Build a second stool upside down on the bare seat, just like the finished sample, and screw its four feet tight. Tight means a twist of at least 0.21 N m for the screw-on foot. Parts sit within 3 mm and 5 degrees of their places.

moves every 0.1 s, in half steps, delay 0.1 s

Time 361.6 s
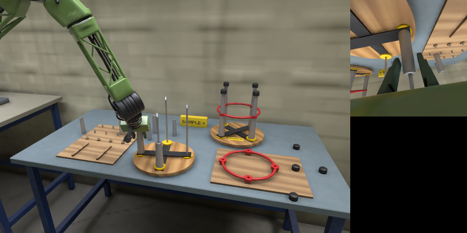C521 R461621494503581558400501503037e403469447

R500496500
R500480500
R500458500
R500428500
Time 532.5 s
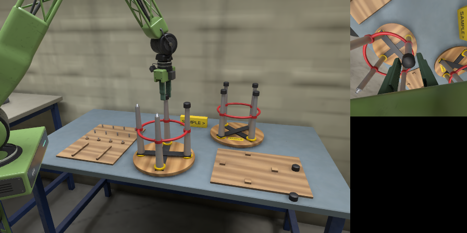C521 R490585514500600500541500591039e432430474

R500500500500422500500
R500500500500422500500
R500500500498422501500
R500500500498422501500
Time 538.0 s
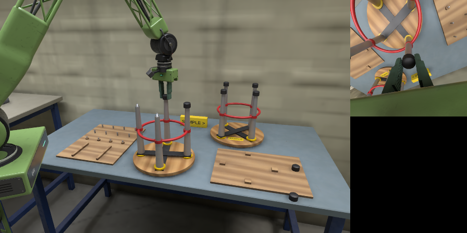C521 R490585514500600500421500561029e432430474

R502500501500580500500
R502500501500580500500
R502500501500580500500
R502500501500578500500
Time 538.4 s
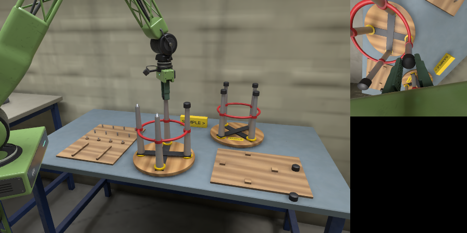C521 R490585514500600500471500596029e432430474

R502500501500570500500
R502500499500562500500
R502500499500560500500
R502500499500560500500
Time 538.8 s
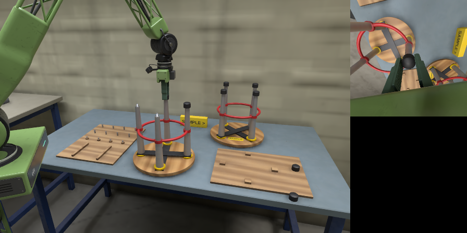C521 R490585514500600500524500597029e432430474

R502500499500560500500
R500500500500560500500
R501500502500560500500
R501500502500560500500
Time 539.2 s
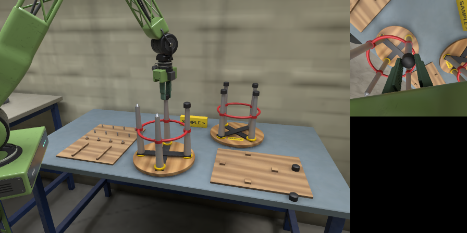C521 R490585514500600500564500577028e433430474

R501500502500560500500
R501500502500552500500
R502500499500530500500
R502500499
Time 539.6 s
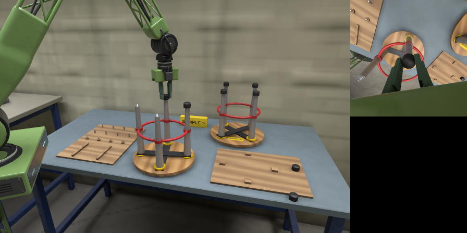C521 R490585514500600500590500544029e432430474

hold
hold
R502500499499516498500
R502500499499530498500
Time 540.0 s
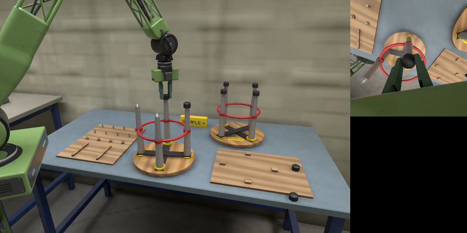C521 R490585514500600500591500541028e433430474

R501500502500536500500
R501500502500534500500
R502500501500522500500
hold
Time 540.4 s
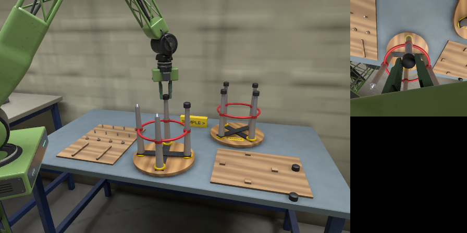C521 R490585514500600500598500518029e432430474

hold
R500500500500500500500
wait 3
R500500500500500500514
R500500500500500500509
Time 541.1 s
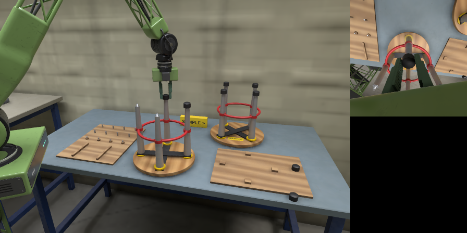C521 R490585514500600500599500515029e432430474

hold
hold
hold
R502482499
R506460498500498500500
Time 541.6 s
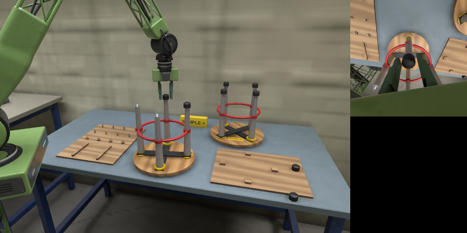C521 R490584514500600500599500515038e432429474

R515442487500492500500
R530436475500484500506
R550448457500472500500
R567474442500462500500
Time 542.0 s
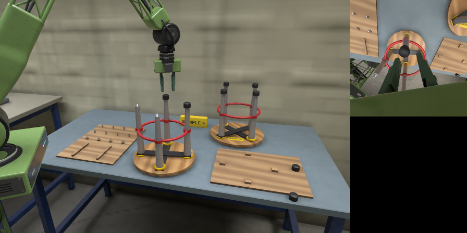C521 R494573511500600500598500522039e428425468

R576498437500456500500
R574510438500452500500
R572520438500450500500
R572526438500450500500
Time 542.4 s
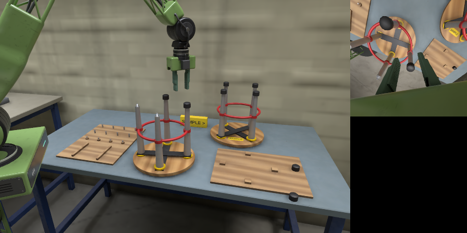C521 R509571498500600500585500552044e436427461

R570530439499450498500
R569532441499448498500
R569536441500448500500
R569538443500450500500
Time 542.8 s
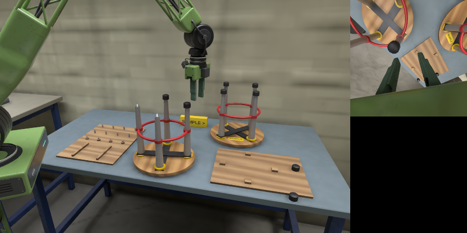C521 R525577485500600500559500581044e448433455

R567540444499450498500
R567540444499450498500
R567542442499450498500
R565542442499450498500
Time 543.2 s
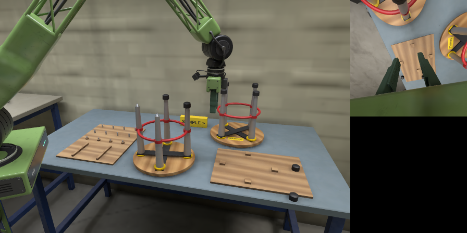C521 R543587470499600500518500598044e465444448

R565542444500450500500
R565546444500450500500
R565548444499450498500
R563546445499450498500
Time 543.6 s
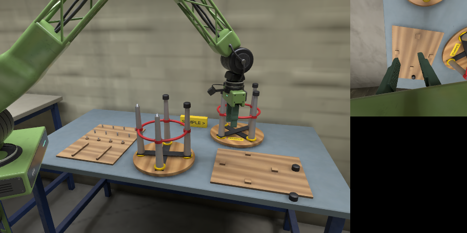C521 R557597458499600500479500598044e477455441

R564546447500450500500
R563548445500450500500
R564548447499450498500
R564550447499450498500
